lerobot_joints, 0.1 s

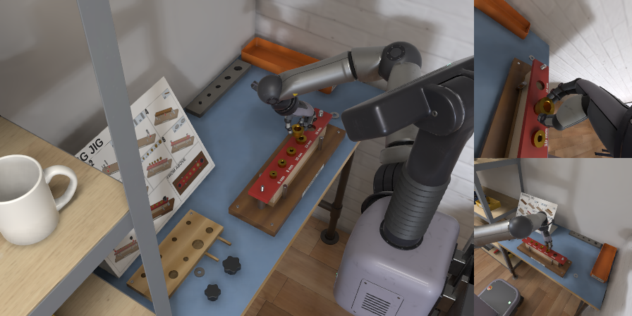R joints 143 62 17 103 91 97 -27, 384 -411 140, 0 1 -100, -60 -80 -1, 30, tips 12 17 104, 20 61 106, 6 60 105, -8 35 49. Torso joints 808. Base. Camera 65 543 1113, 31 -59 -74, -88 -47 0
{"j1.pos": 143.5, "j2.pos": 61.9, "j3.pos": 17.2, "j4.pos": 103.4, "j5.pos": 90.8, "j6.pos": 96.6, "j7.pos": -27.5, "grip.pos": 38, "thumb_x.pos": 12.5, "thumb_y.pos": 17.3, "thumb_z.pos": 104.3, "index_x.pos": 19.7, "index_y.pos": 60.5, "index_z.pos": 105.6, "middle_x.pos": 5.7, "middle_y.pos": 59.8, "middle_z.pos": 105.2, "ring_x.pos": -8.1, "ring_y.pos": 34.9, "ring_z.pos": 48.9, "t1.pos": 808.4, "forward.pos": 0.0, "left.pos": 0.0, "turn_left.pos": 0.0}

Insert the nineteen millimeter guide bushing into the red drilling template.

{"j1.pos": 146.8, "j2.pos": 67.2, "j3.pos": 12.1, "j4.pos": 96.2, "j5.pos": 87.6, "j6.pos": 97.0, "j7.pos": -31.6, "grip.pos": 19, "thumb_x.pos": 13.5, "thumb_y.pos": 25.3, "thumb_z.pos": 102.8, "index_x.pos": 19.6, "index_y.pos": 56.9, "index_z.pos": 104.6, "middle_x.pos": 5.7, "middle_y.pos": 56.4, "middle_z.pos": 104.4, "ring_x.pos": -8.1, "ring_y.pos": 34.9, "ring_z.pos": 48.8, "t1.pos": 808.4, "forward.pos": 0.0, "left.pos": 0.0, "turn_left.pos": 0.0}
